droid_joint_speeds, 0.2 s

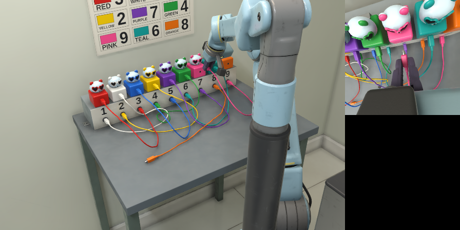R joints 29 24 12 86 -6 49 -36, 642 -180 149, 50 0 -86, 0 -100 0, 11. Torso joints 299. Base. Camera -337 468 666, 76 -39 -52, -48 -88 -5

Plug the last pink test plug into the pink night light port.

[-0.07, 0.09, -0.05, -0.11, -0.05, 0.03, 0.08, 1.00, 0.000, 0.000, 0.000, 0.00]
